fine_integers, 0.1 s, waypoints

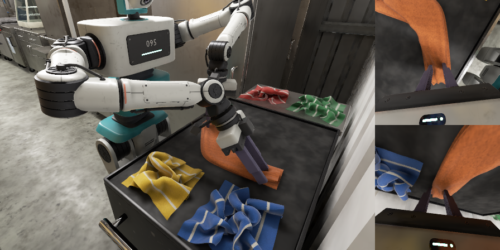R 640 -96 983, 59 18 -78, -29 96 0, 40. L 403 44 977, 4 -6 -100, -84 -54 0, 32. Base. Camera 732 -537 1382, -52 67 -53, 79 62 0
64032,-9642,98254,-3640,24502,1241,4040,40310,4422,97703,27271,-14860,1038,3152,0,0,0

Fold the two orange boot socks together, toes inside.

64066,-9657,98096,-3639,24627,1224,4016,40356,4420,97523,27325,-14900,968,3952,-3,-5,2
